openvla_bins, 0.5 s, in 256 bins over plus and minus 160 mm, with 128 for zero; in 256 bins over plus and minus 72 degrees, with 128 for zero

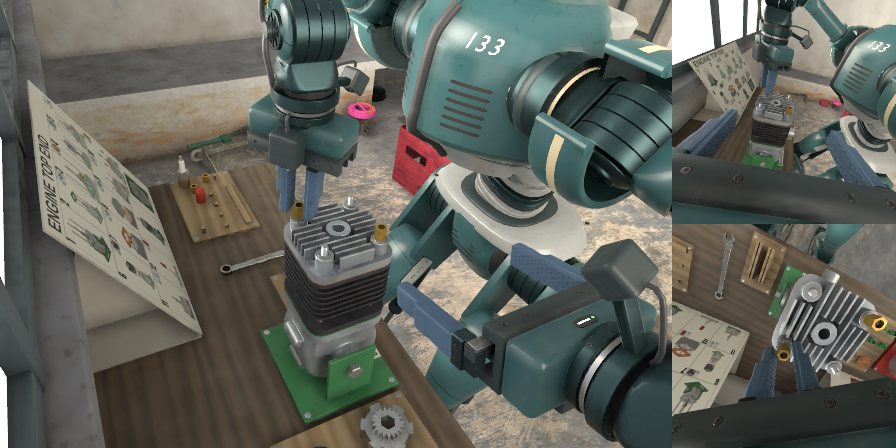R -44 -24 606, -9 76 64, 90 34 -28, 21. L 112 45 421, -46 -36 81, 89 -24 39, 110. Base. Camera 1366, 6 -77 -63

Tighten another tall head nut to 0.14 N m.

128 128 128 137 50 63 49 128 128 128 128 128 128 254 128 128 128
